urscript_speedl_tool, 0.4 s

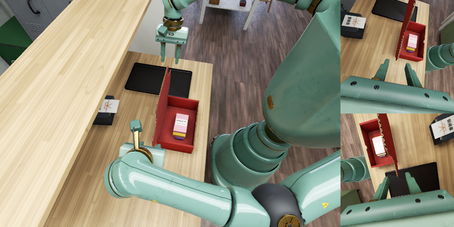R 17 481 555, -4 97 -24, -99 0 17, 44. L -44 519 202, 10 80 59, 99 0 -16, 43. Base. Camera 731, 3 85 53, 100 -4 0

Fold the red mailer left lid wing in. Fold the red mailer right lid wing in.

speedl(in_tool([-0.007, -0.002, 0.093, 0.00, 0.00, 0.00]), a=5) # right
rq_move(152) # right
speedl(in_tool([-0.002, -0.002, 0.083, -0.01, 0.00, 0.02]), a=5) # left
rq_move(156) # left
set_base([0.000, 0.000, 0.000])
